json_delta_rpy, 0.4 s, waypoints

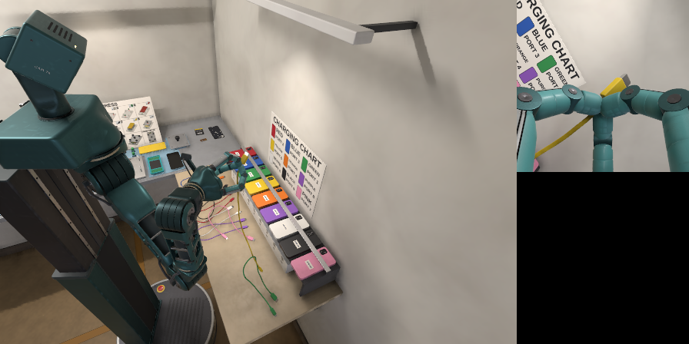R 436 15 562, 76 65 2, 56 -66 50, 0, tips 0 -9 137, 5 3 135, -9 5 137. Base. Camera 445 -524 1016, 5 74 -67, 100 -4 3

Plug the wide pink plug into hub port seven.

{"arm": {"position": {"x": -11.9, "y": -14.4, "z": 35.2}, "rotation": {"roll": -4.3, "pitch": 5.2, "yaw": -3.6}, "thumb": {"thumb_x": 0.0, "thumb_y": 12.0, "thumb_z": -9.0}, "index": {"index_x": -12.0, "index_y": -7.0, "index_z": -11.0}, "middle": {"middle_x": 16.0, "middle_y": -9.0, "middle_z": -14.0}}}
